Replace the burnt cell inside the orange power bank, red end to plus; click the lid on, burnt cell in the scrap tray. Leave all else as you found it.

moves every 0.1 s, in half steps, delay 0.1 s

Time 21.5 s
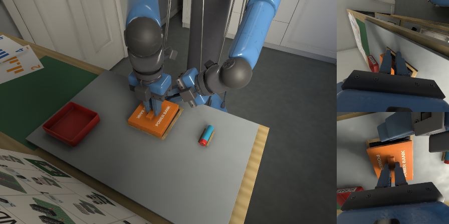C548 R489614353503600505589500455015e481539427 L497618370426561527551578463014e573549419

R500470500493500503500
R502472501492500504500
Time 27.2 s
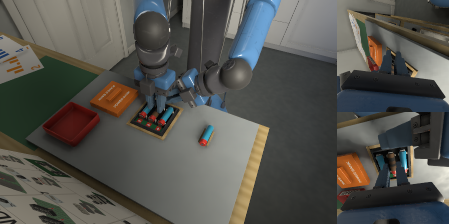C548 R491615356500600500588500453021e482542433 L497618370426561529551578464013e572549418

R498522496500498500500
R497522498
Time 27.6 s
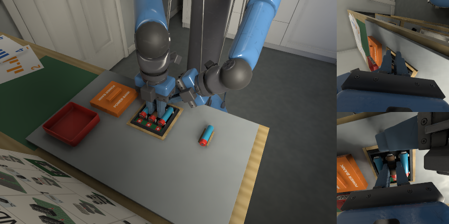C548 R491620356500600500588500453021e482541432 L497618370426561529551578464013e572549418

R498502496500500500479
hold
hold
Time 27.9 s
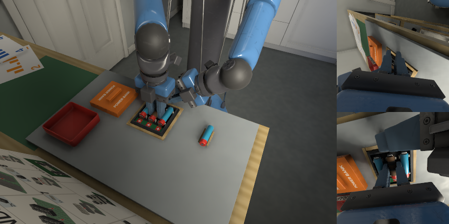C548 R491620356500600499588500453021e482541432 L497618370426561529551578464013e572549418

hold
hold
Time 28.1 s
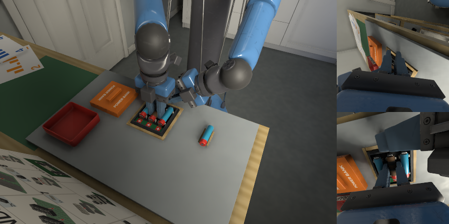C548 R491620356500600499588500453017e482541432 L497618370426561529551578464013e572549418

hold
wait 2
R500492497
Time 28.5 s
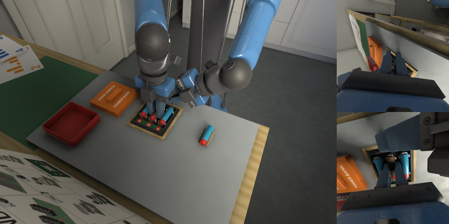C548 R491620356500600499588500453016e482541432 L497618370426561529551578464013e572549418

R500482497
R498474496
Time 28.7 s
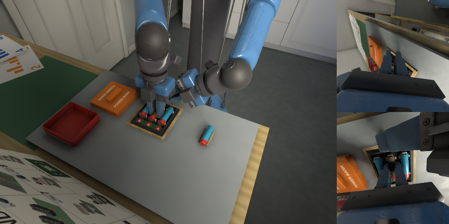C548 R491620356499600499588500453016e482541433 L497618370426561529551578464013e572549418

R498470496
R500464497
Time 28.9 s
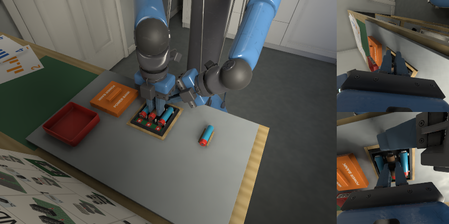C548 R491617356500600499588500453016e482541433 L497618370426561529551578464013e572549418

R498466499
R498480496
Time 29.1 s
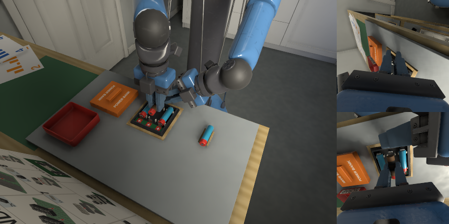C548 R491612356500600499588500453016e482542434 L497618370426561529551578464013e572549418

R498496496
hold
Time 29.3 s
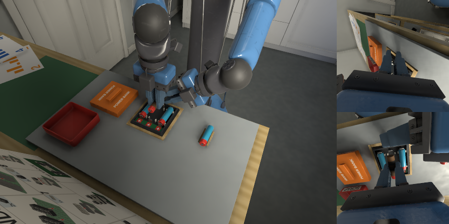C548 R491611356500600499588500453016e482542434 L497618370426561529551578464013e572549418

hold
R469502493 L500498500494496501500
R437500485 L506488509493494500500
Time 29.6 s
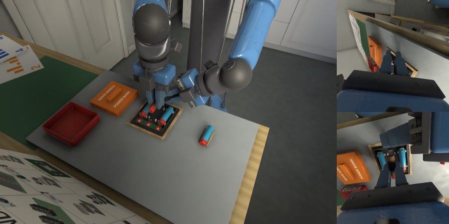C548 R491611356500600499588500453016e482542434 L497618370426561529551578464013e572549418

R417498483 L512468511493494495500
R405498485 L517452504494498491516
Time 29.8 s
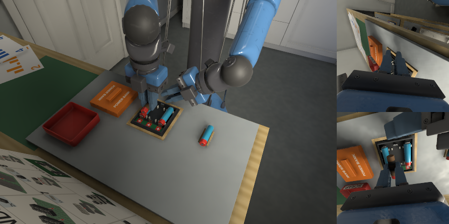C548 R484611354500600500588500453016e480542434 L497617371426562526551577463014e574549422

R400498486 L526466484491500482500
R401496485 L532492461489500473500
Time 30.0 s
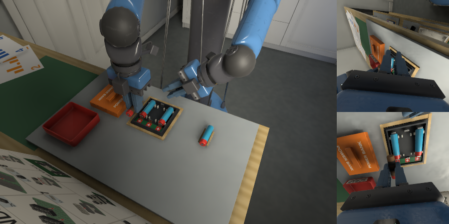C548 R473611352500600500588500453016e476541432 L499612371428565523555575462014e576549426

R400498482 L533504452490500469500
R399500481 L533506450488498468500
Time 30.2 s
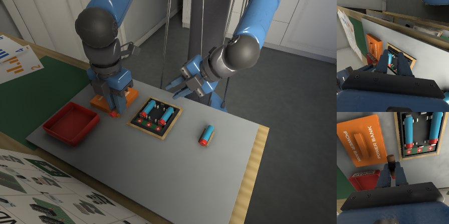C548 R462610351500600500588500453016e472540429 L503610367435573520562567459030e576549425

R399500484 L533506450488498468500
R404498484 L533504450490500466500
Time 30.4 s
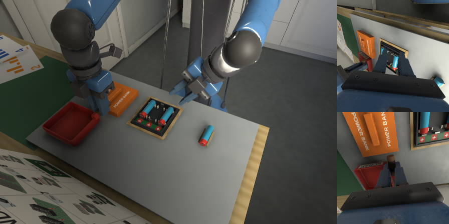C548 R451610349500600500588500453016e468537426 L507611362444581517570557457030e574549423

R420496488 L534504451490500466500
R441496490 L536502452488500468500
